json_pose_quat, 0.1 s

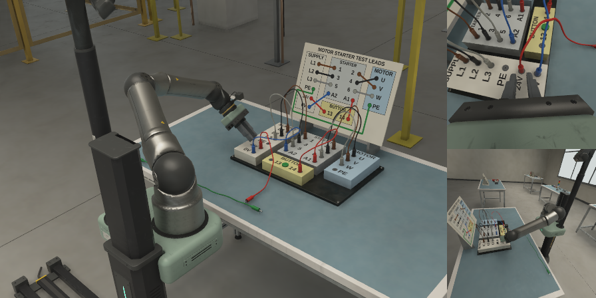R 574 200 934, 19 -67 -72, -96 -27 -1, 20. Base. Camera -710 -1002 1888, 60 63 -49, 70 -71 -7
{"arm": {"position": [0.574, 0.200, 0.934], "rotation": [0.225, 0.738, -0.560, 0.301], "gripper": 0.020}, "base": [0.000, 0.000, 0.000]}

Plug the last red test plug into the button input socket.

{"arm": {"position": [0.566, 0.222, 0.961], "rotation": [0.189, 0.774, -0.536, 0.281]}}
